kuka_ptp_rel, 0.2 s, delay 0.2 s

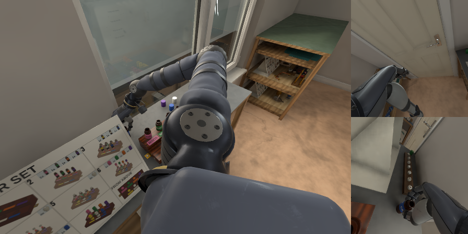R joints 97 95 -125 99 121 -36 -59, 405 -471 59, 0 0 -100, 77 64 0, 22, tips 15 28 124, 24 66 125, 7 65 125, -10 40 63, -21 39 56. L joints 104 67 -54 113 88 -107 43, 440 320 475, 0 0 -100, -100 0 0, 96, tips 15 12 123, 21 -106 124, 4 -106 125, -13 -107 122, -28 -104 102. Torso joints 711. Base. Head -77 46. Camera 68 -78 624, 16 -68 -72, -97 -22 0

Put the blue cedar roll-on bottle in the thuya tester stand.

R: PTP_REL {A1 1.08, A2 4.22, A3 5.99, A4 3.10, A5 -3.65, A6 -6.85, A7 4.04}
R: GRIP(7.9)
R: SET_ring({ring_x 0.1, ring_y 0.4, ring_z -1.5})
R: SET_little({little_x -0.4, little_y 0.1, little_z -1.0})
